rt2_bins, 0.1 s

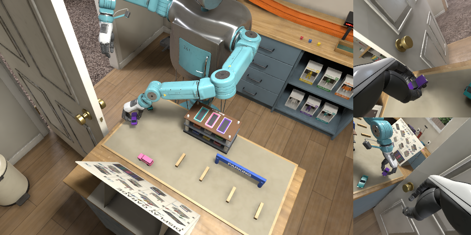R 473 -250 1111, 0 0 -100, 90 43 0, 10, tips 15 29 124, 15 65 125, 7 43 74. L 584 -21 919, 1 0 -100, -65 76 0, 22, tips 16 -29 124, 21 -66 125, 4 -65 126. Base. Camera 1044 565 1910, -48 -35 -81, -62 79 2

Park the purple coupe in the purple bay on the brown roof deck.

0 128 128 128 128 128 128 227 128 128 128 128 128 128 128 128 128 121 143 141 128 129 121 236 128 128 128 128 128 128 128 128 128 128 128 128
